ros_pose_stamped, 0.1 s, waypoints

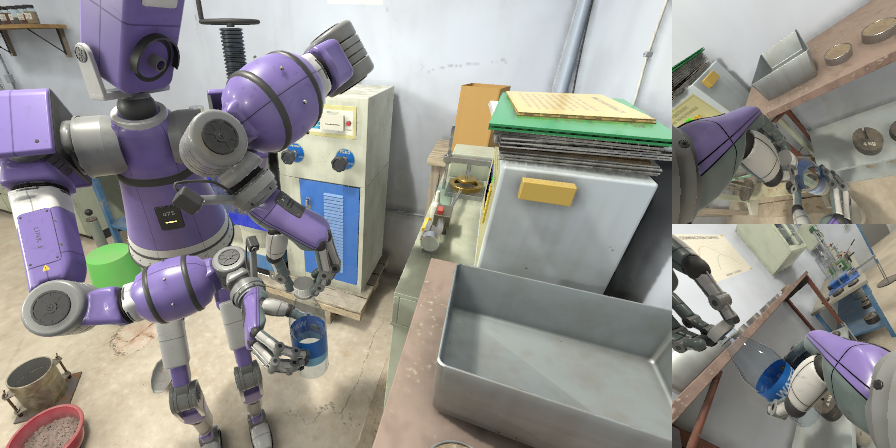R 477 206 14, 60 77 -22, 79 -61 0, 48, tips 15 12 125, 21 75 126, 4 75 125, -12 75 121. L 480 206 133, 0 0 -100, -48 -88 0, 22, tips 17 -28 124, 20 -64 125, 4 -65 124, -13 -60 121. Camera 843 115 442, -81 32 -49, 37 93 -1
right_pose: {position: {x: 0.4771, y: 0.2064, z: 0.0142}, orientation: {x: -0.703, y: -0.344, z: -0.559, w: 0.274}}
right_gripper: {position: 0.0482}
right_thumb: {thumb_x: 0.0152, thumb_y: 0.0117, thumb_z: 0.1246}
right_index: {index_x: 0.0208, index_y: 0.0746, index_z: 0.1258}
right_middle: {middle_x: 0.0038, middle_y: 0.0752, middle_z: 0.1253}
right_ring: {ring_x: -0.0122, ring_y: 0.0753, ring_z: 0.1213}
left_pose: {position: {x: 0.4796, y: 0.2059, z: 0.1333}, orientation: {x: 0.969, y: -0.248, z: -0.001, w: 0.000}}
left_gripper: {position: 0.0218}
left_thumb: {thumb_x: 0.0169, thumb_y: -0.0277, thumb_z: 0.1242}
left_index: {index_x: 0.0205, index_y: -0.0642, index_z: 0.1248}
left_middle: {middle_x: 0.0040, middle_y: -0.0649, middle_z: 0.1245}
left_ring: {ring_x: -0.0129, ring_y: -0.0602, ring_z: 0.1215}

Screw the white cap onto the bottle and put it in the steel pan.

right_pose: {position: {x: 0.4767, y: 0.2059, z: 0.0144}, orientation: {x: -0.703, y: -0.344, z: -0.559, w: 0.274}}
right_gripper: {position: 0.0345}
right_thumb: {thumb_x: 0.0157, thumb_y: 0.0415, thumb_z: 0.1187}
right_index: {index_x: 0.0200, index_y: 0.0553, index_z: 0.1213}
right_middle: {middle_x: 0.0040, middle_y: 0.0674, middle_z: 0.1230}
right_ring: {ring_x: -0.0118, ring_y: 0.0715, ring_z: 0.1206}
left_pose: {position: {x: 0.4780, y: 0.2048, z: 0.1323}, orientation: {x: 0.823, y: -0.569, z: 0.001, w: -0.001}}
left_gripper: {position: 0.0073}
left_thumb: {thumb_x: 0.0169, thumb_y: -0.0535, thumb_z: 0.1152}
left_index: {index_x: 0.0203, index_y: -0.0492, index_z: 0.1197}
left_middle: {middle_x: 0.0050, middle_y: -0.0549, middle_z: 0.1215}
